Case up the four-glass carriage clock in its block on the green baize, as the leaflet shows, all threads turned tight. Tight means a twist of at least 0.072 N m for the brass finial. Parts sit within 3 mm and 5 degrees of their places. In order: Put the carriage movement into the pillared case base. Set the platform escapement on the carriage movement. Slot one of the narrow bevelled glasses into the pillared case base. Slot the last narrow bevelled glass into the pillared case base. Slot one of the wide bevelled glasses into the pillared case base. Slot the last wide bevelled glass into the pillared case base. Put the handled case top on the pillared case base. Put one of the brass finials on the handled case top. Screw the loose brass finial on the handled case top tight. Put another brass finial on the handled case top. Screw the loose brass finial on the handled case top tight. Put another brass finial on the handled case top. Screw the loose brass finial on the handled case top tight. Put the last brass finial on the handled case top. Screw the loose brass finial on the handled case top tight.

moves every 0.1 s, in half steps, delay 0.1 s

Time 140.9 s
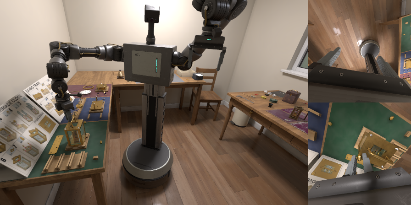C526 R380625433502600501578499437019e358536486 L555534413500600500405500531110e593468465

hold
hold
R500500500500454500500
R500500500497408500500e505486496
R500498500497380500500
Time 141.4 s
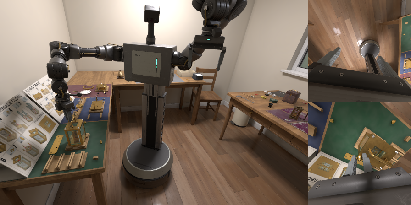C526 R380625433502600501588499453019e358536486 L555534413500600500405500531110e593468464

R501498502497378500500
R501500502497378500500e507480496
R500500500497380500500
R498500501497378500500
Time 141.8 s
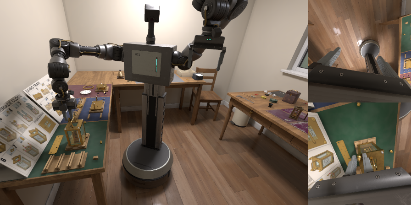C526 R380625433502600500594498534019e359532485 L555534413500600500405500531110e593467464

R500498500499380498500e509478495
R500500500497378500500
R500498500497378500500e504486499
R501500502497378500500
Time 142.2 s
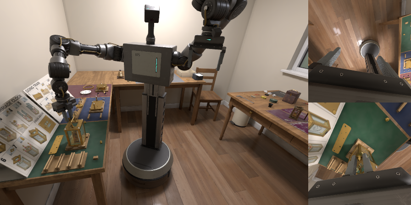C526 R380625433502600501538499592019e360528485 L555534413500600500405500531110e593468464

R500500500497378500500e502500499
R500500500497380500500
R498500501497378500500e497504503
R500498500497378500500
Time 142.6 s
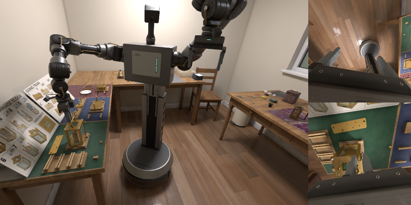C526 R380625433502600501448501585019e361527484 L555534413500600500405500531110e593468465

R500500500497380500500e498500501
R502498499497378500500e497502503
R500500500497378500500
R500500500497380500500e497502503
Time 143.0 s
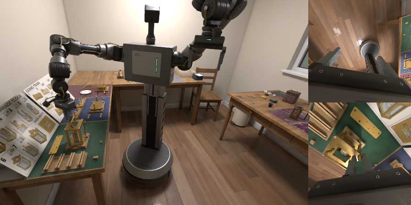C526 R380625433502600501404502529019e361527484 L555534413500600500405500531110e593468464

R500500500497378500500
R500500500497378500500e498502501
R500500500497378500500
R500498500497378500500e500500500
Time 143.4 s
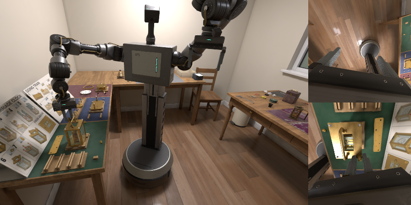C526 R380625433502600500414502449019e361527484 L555534413500600500405500531110e593468464

R500498500499380498500e498502501
R498500501499378498500
R500500500497386500481
R500498500497426500500
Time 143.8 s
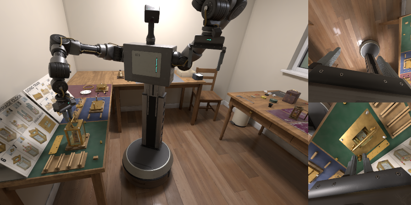C526 R380625433502600501480501402019e361527484 L555534413500600500405500531110e593468464

R501500502500468500500
hold
hold
hold
R500500500500546500500
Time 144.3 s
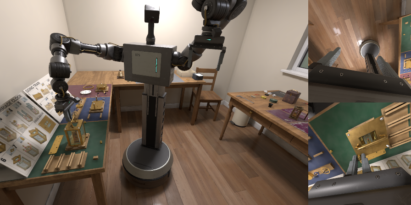C526 R380625433502600501503501400013e361525484 L555534413500600500405500531110e593468465

R500500500503592500500
R500500500503620500500
R501500502503620500500
R501500502503622500500
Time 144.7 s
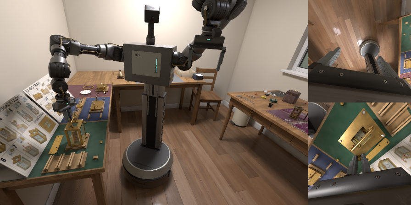C526 R380625433502600501455502411013e360528485 L555534413500600500405500531110e593468465

R501500502503622500500
R500500500503622500500e496516501
R501500502503622500500
R501500502503622500500e497504503
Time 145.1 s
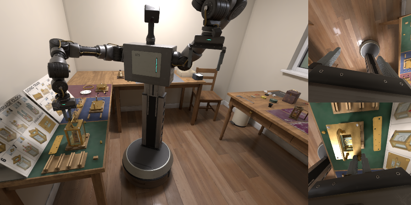C526 R380625433502600501404502473013e359532486 L555534413500600500405500531110e593468464

R501500502503620500500e500500500
R501500502503622500500
R501500502503622500500e502498499
R501500502503620500500
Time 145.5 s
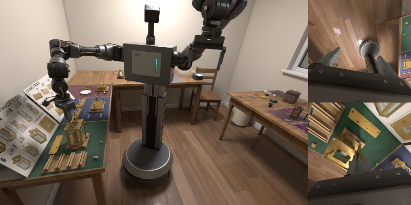C526 R380625433502600500416501554013e358533486 L555534413500600500405500531110e593467464

R501500502503620500500e503496497
R501500502504622499500e502498499
R501500502504620499500
R501500502503622500500e502498499
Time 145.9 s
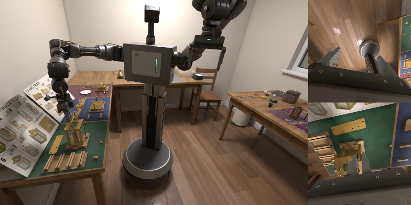C526 R380625433502600500482500598013e358533486 L555534413500600500405500531110e593468464

R500500500503622500500
R500500500503624500500e500500500
R500500500503622500500e502498499
R500500500503622500500
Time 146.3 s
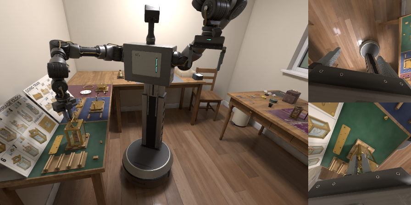C526 R380625433502600501561498579013e358534486 L555534413500600500405500531110e593468464

R500500500503624500500e502496499
R501500502503622500500
R501500502503622500500e497502503
R501500502503624500500
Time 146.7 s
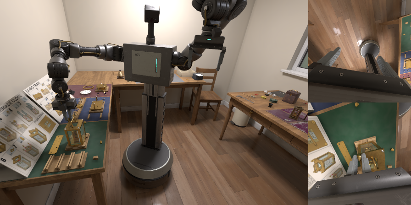C526 R380625433501600501600499498013e358534486 L555534413500600500405500531110e593468464

R500500500502616499500e497508503
R500500500502576499500
R500500500500534500510
R500500500500508500506
